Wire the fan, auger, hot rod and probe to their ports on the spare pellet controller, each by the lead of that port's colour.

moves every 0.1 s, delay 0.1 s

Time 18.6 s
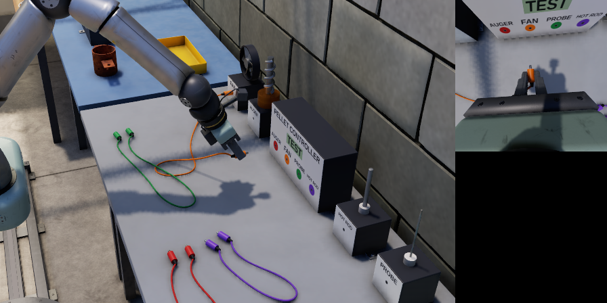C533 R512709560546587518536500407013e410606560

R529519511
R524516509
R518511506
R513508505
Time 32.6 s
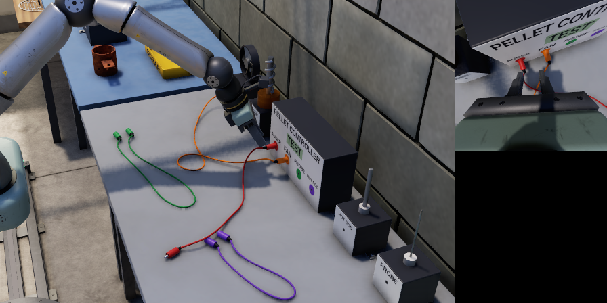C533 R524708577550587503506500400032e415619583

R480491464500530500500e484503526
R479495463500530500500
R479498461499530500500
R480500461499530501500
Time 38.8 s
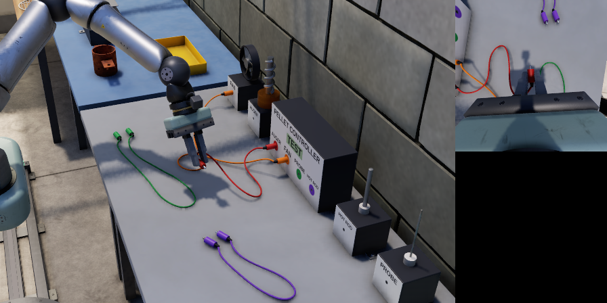C533 R487709553530587461421500439013e394628612

R510501553501470500500
R510502553501470500500
R510502554501470499500
R510501554501470499500
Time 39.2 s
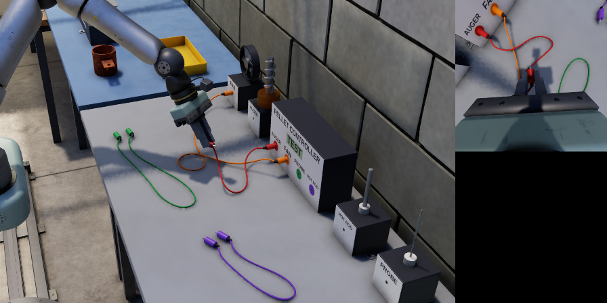C533 R492710577544587479457500410013e388618608

R511502553500470500500
R512504552500471500500e512492483
R514506550501472500500e518497483
R516508545501473500500
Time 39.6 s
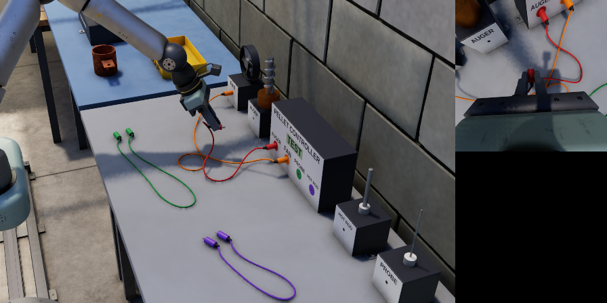C533 R497711600549587500501500400013e390612600

R518511536501477500500
R519512528500482500500
R516512518500489500500
R513510509501494500500
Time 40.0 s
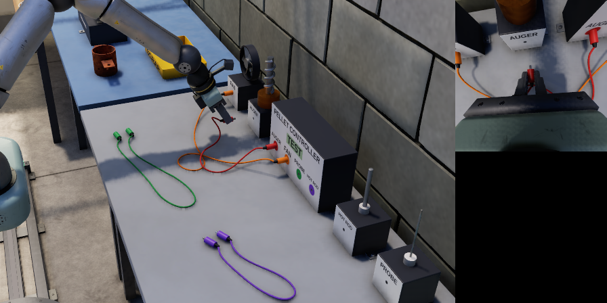C533 R504716615547587516532500405013e401615594

R508506504
R504504501500499500500
R501501501
hold
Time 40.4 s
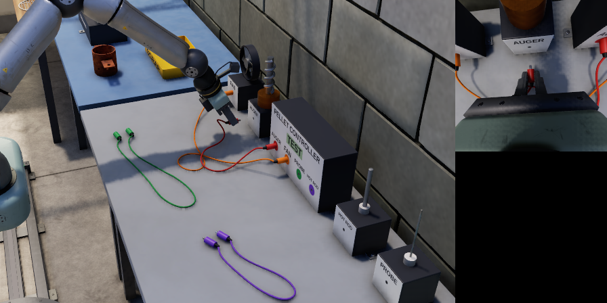C533 R507718617546587518536500407013e405618593

hold
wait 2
R507500502
R515500504
R518501505
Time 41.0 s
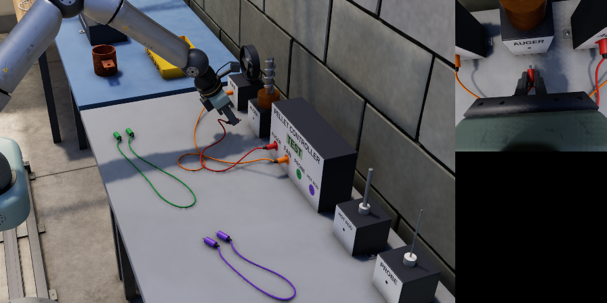C533 R509718618546587518536500407013e406619594

R516500505500500500500
R513500504
R510500503
R507499503
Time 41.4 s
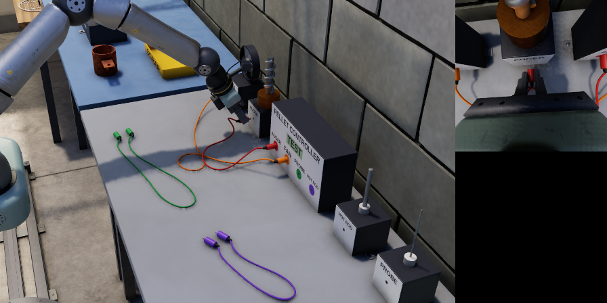C533 R516718620546587518536500407013e410624595

R507499503
R508500503
R510499503501500498500
R509499503
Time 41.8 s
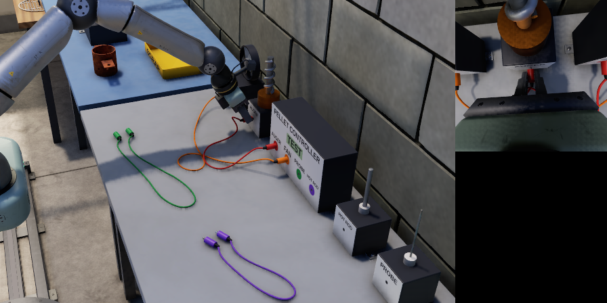C533 R518718621545588518536500407013e412627596

R508499502
hold
R507499502501500497500
hold
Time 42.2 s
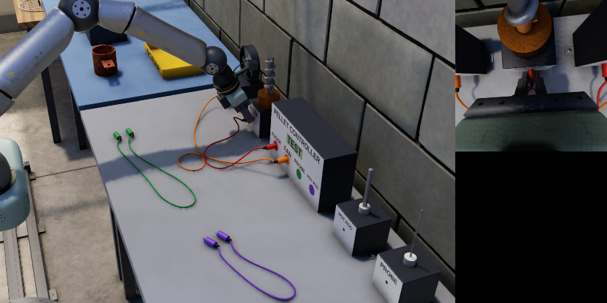C533 R519718621545588518536501407013e413628596

hold
R504499501500500498500
R501500500500500499500
R500500499
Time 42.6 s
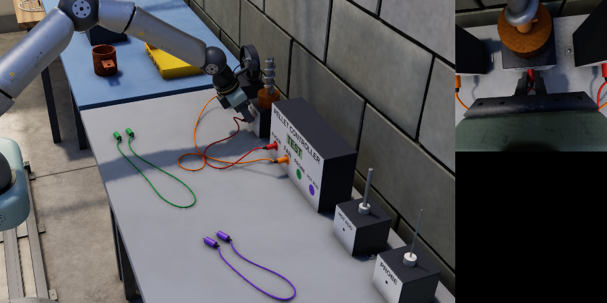C533 R519718621545587518536501407013e412628596

hold
hold
R500500499499501500519
hold
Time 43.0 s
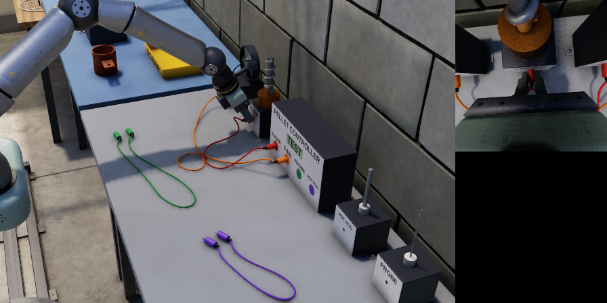C533 R519718621546587518536501407013e412627596

R500500500500500500500
hold
hold
hold
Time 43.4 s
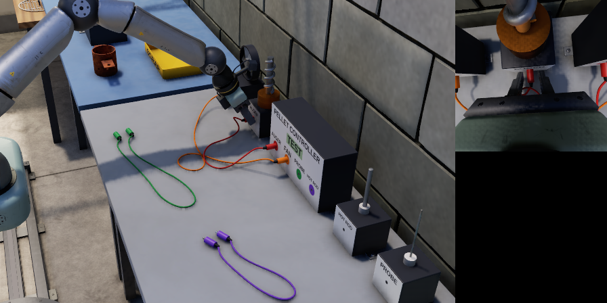C533 R519718621546587518536500407032e412627596

R494490498500496500500
R488482496500490500500
R485480493500483500500e496476476
R483484493500477501500e500477470
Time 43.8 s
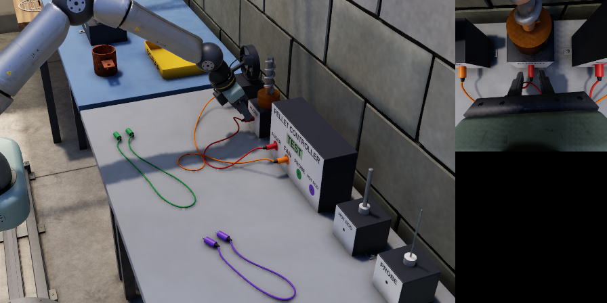C533 R515713620544587522545500411032e411622592

R481486491500473500500
R479487489500471500500
R478491487500471500500
R477493486501471500500
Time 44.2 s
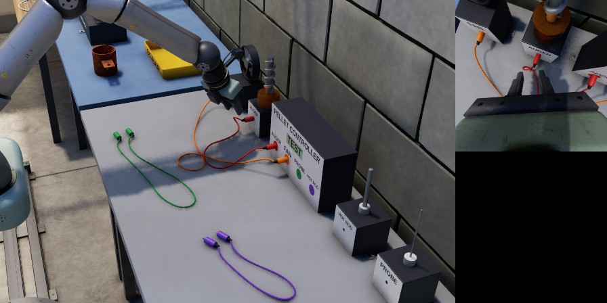C533 R507707616531587538577500437032e411613578

R477496485501471501500
R477498483500471501500
R477500482500471500500e504499483
R477501482500471500500
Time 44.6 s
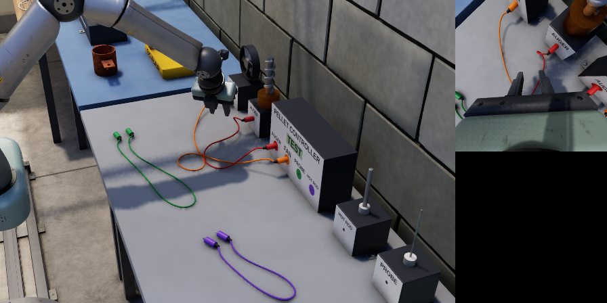C533 R496706608512587548597500476032e413609565

R477503482500471500500
R478504481500471500500
R478504481500471501500
R478505481500471501500
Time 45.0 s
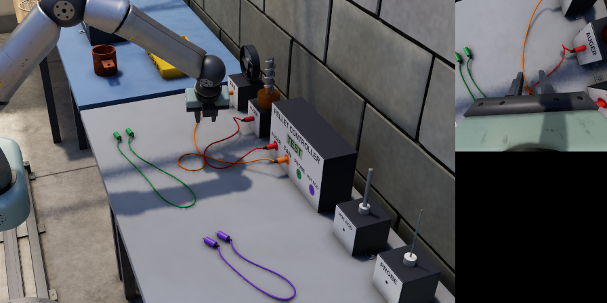C533 R486707600490587549598500521032e415610559

R478506480500471500500
R478507481501471500500
R480508481500474501500
R483509483500477500500
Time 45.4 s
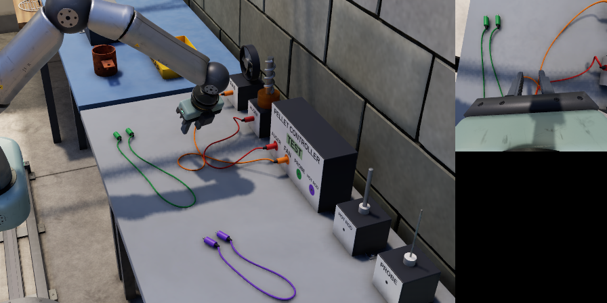C533 R477710591470586540579500561032e418612555

R487512487500483500500
R490515490500491501500
R495510495500496500500
hold
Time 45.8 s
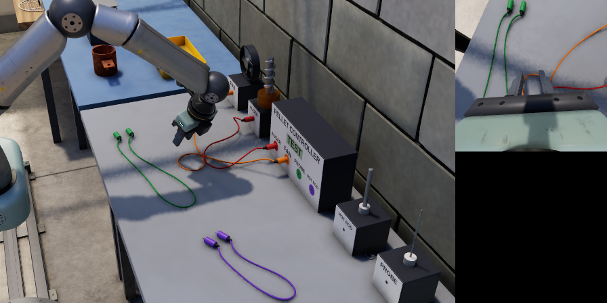C533 R471715586461586533565500576032e420614553

hold
R500500500
hold
B500494500
B500485500
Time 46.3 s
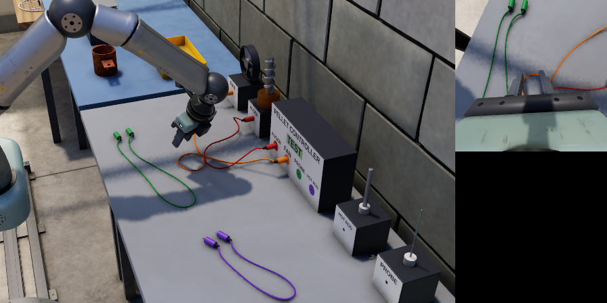C533 R471715586462586532564500577032e420614553

B500474500
B500464500
B500455500
B500448500
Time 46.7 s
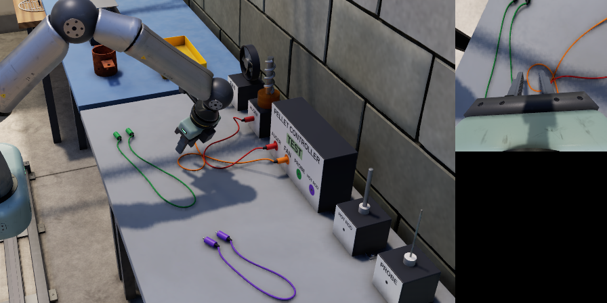C533 R475715576462587532564500577032e424614543

B500442501
B500438501
B500436500
B500435500
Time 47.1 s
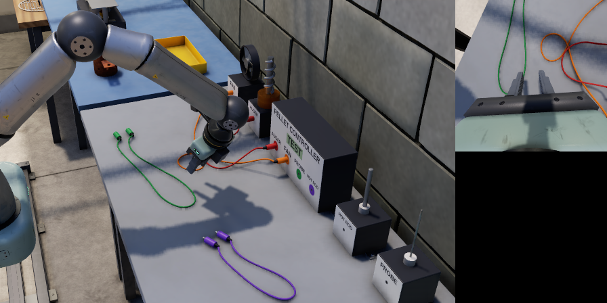C533 R484715553462586532564500577032e433614520

B500436500
B499438500
B499443500
B501449500
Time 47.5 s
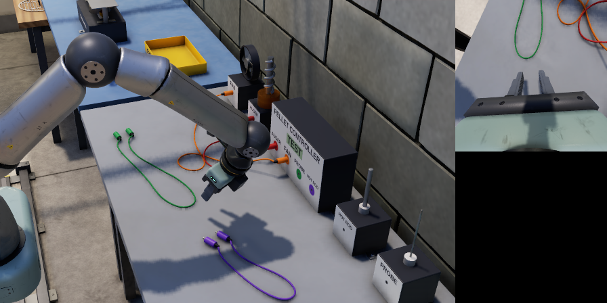C533 R494715526462586532564500577032e443614493

B500457500
B499466501
B500476501
B500486500
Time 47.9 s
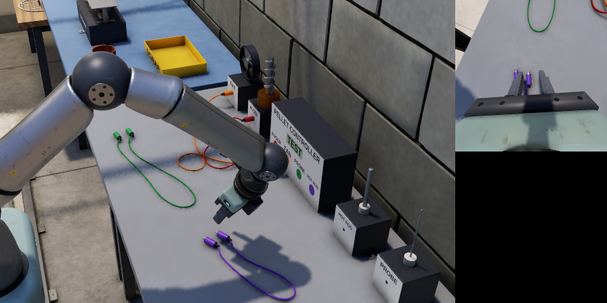C533 R501715507462586533564500577032e450614475

hold
hold
B500500500
hold
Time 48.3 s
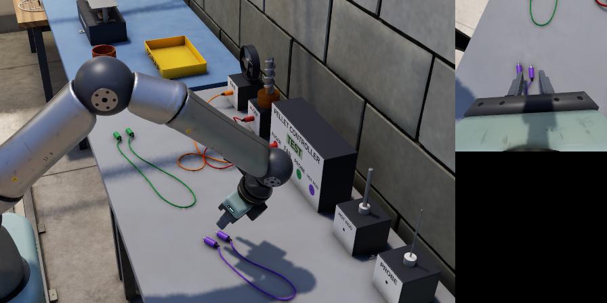C533 R503715504462586532564500577032e451614471

hold
hold
R499507501
R498515501
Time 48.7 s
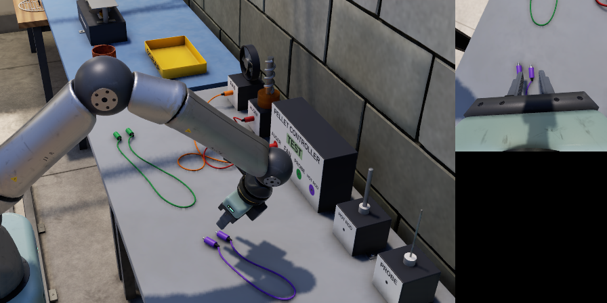C533 R503715504462586532564500577032e451614471

R498519502
R498520502500501500500
R498518502
R498514501
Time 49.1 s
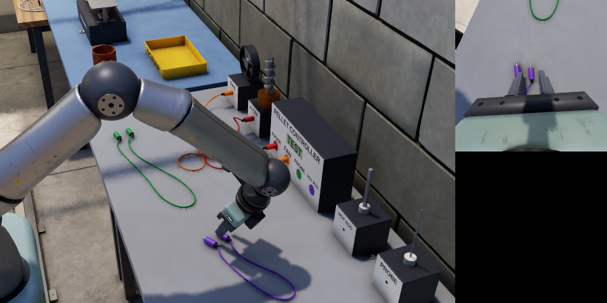C533 R502723505462586533564500576032e454617471

R499510501
R499506501
R500503500
R500501500
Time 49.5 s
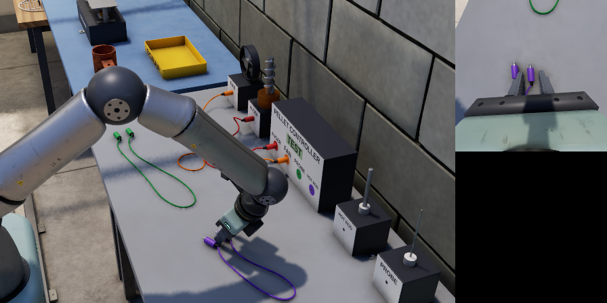C533 R501728505462586533565500576032e456619472

hold
hold
R500500500500500500468
hold
hold
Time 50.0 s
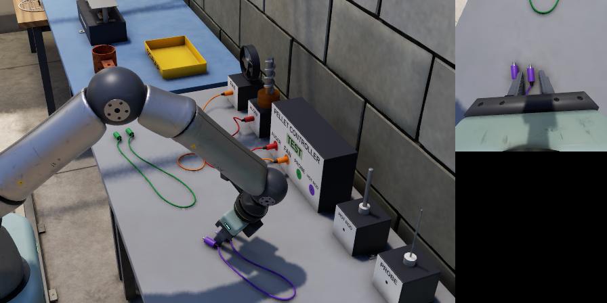C533 R501728505462586533565500576021e456619472

hold
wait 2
R501488500500505500500
R502477501500510500500
R504473500500517500500
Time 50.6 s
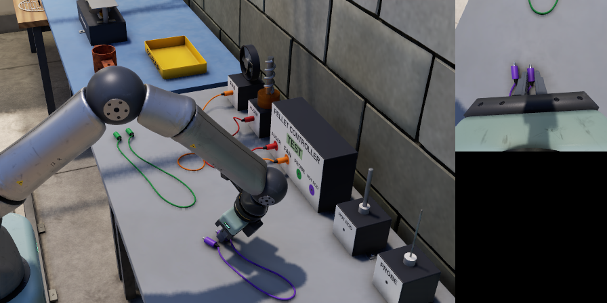C533 R501726505463586534567500574013e455617471

R508476500500524500500
R513477499500528500500
R518478497500529500500
R523482495500530500500e487489500
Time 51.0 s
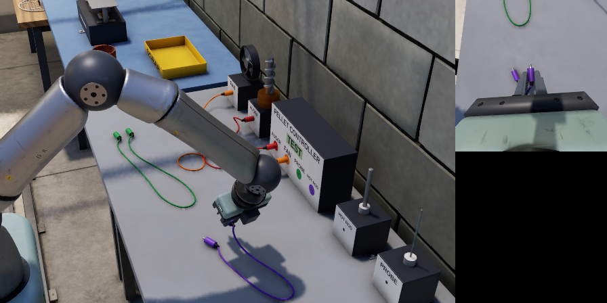C533 R505715505476587544588500548013e447609469

R526487493500530500500e491492501
R528493492500529500500e495496501
R529497491500530500500
R530500491500530500500
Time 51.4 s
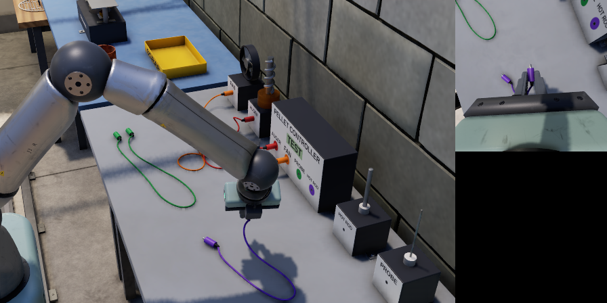C533 R516709502498587550600500504013e443606469

R530503490500530499500
R530505491500530499500
R530505492500530500500
R530506493500530500500
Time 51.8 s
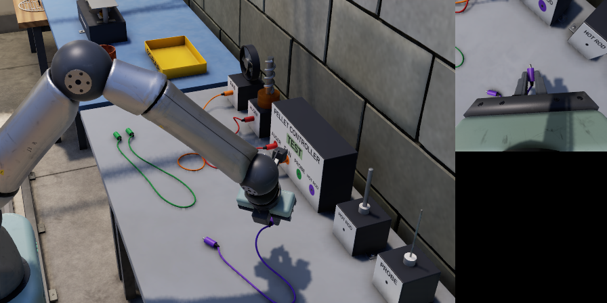C533 R529710498521586546591500458013e444606470

R529508493500529499500
R527508495500528499500
R525509496500527500500
R522509498500523500500
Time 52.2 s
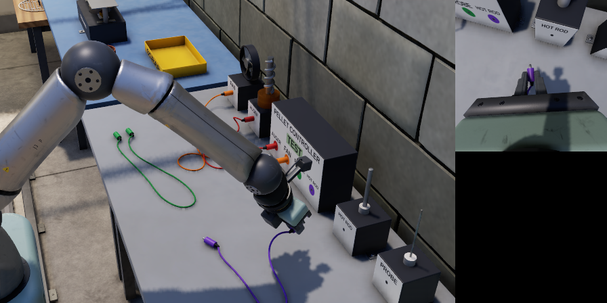C533 R542713495539586532564500423013e446609477

R519508500500519500500
R516508502500513500500
R513508503499507500500
R509506501499503499500
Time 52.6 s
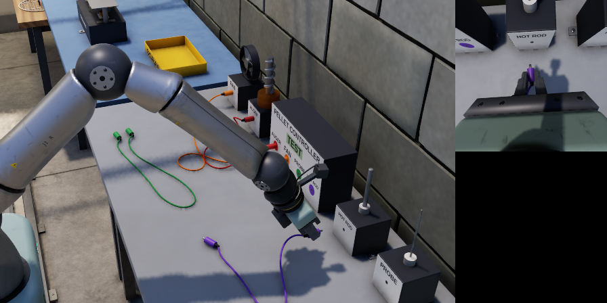C533 R551717495546586520539501408013e449615486

R504503501500501499500
R501501500
hold
hold
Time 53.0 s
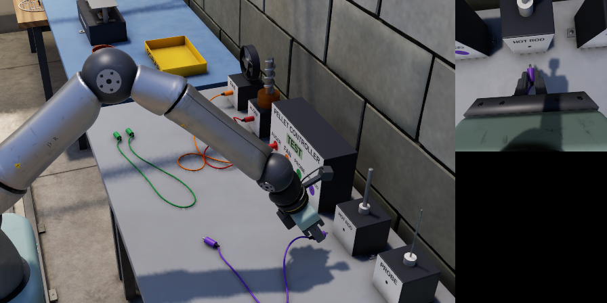C533 R554718496548586518536500407013e451617488

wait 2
R507500502500500501500e504507508
R515499504
R518500507
R516500505
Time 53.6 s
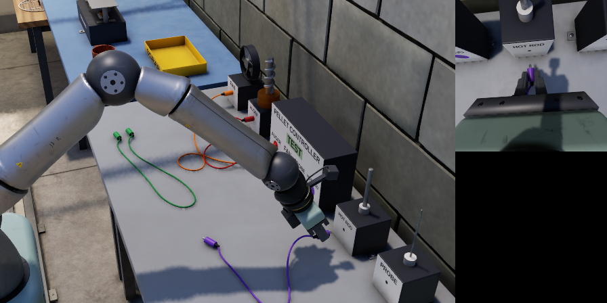C533 R557718497547587518536500407013e452620491

R513500505
R510499503
R508500502
R507500503
